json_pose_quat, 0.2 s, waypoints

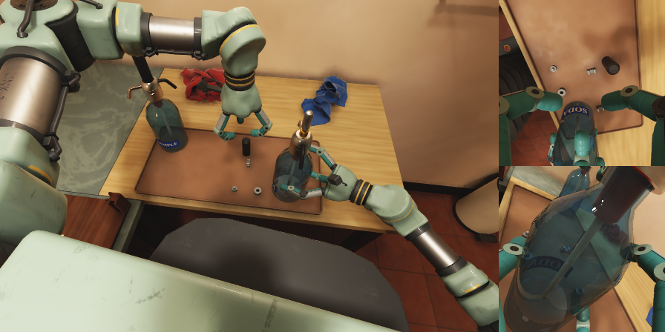R 463 -25 924, 35 91 -21, 94 -35 3, 106, tips 0 -72 145, 49 28 148, -47 29 147. L 479 135 1007, -1 0 -100, 92 38 -1, 47, tips 0 32 133, 27 -15 133, -27 -15 132. Base. Head 14 57. Camera 93 17 1470, 53 13 -84, 25 -97 0
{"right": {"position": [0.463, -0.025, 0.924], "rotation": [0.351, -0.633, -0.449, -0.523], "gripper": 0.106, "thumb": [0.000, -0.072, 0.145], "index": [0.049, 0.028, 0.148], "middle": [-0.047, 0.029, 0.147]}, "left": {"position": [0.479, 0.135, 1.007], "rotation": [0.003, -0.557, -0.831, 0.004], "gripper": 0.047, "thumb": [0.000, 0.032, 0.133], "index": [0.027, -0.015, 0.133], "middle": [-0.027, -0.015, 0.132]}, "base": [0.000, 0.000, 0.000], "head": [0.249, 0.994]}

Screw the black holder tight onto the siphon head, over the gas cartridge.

{"right": {"position": [0.462, -0.024, 0.923], "rotation": [0.357, -0.633, -0.445, -0.523], "gripper": 0.091, "thumb": [0.001, -0.029, 0.144], "index": [0.029, 0.001, 0.142], "middle": [-0.038, 0.003, 0.144]}, "left": {"position": [0.520, 0.143, 0.956], "rotation": [0.000, -0.520, -0.854, 0.002], "thumb": [0.000, 0.031, 0.133], "index": [0.028, -0.015, 0.133], "middle": [-0.027, -0.016, 0.132]}}
